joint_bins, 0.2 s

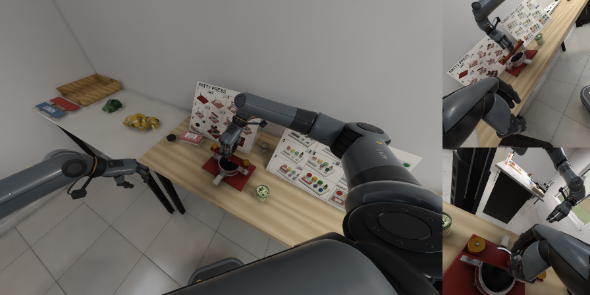R joints 53 58 -53 92 113 -81 -79, 531 -176 131, 0 0 -100, -45 89 0, 22, tips 16 27 123, 25 65 125, 6 65 124, -13 41 59. L joints 33 84 -46 122 101 -45 -35, 484 214 133, 1 -2 -100, -34 94 -2, 34, tips 17 -22 124, 26 -72 125, 6 -72 124, -13 -40 66. Torso joints 791. Base. Camera 126 -22 644, 65 -18 -74, -27 -96 0

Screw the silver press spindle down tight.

113 149 132 158 115 173 188 18 128 127 128 128 129 129 128 129 128 128 128 128 128 128 128 128 128 128 128 89 128 128 128 128 128 128 128 128 128 128 128 128 128 128 128 128
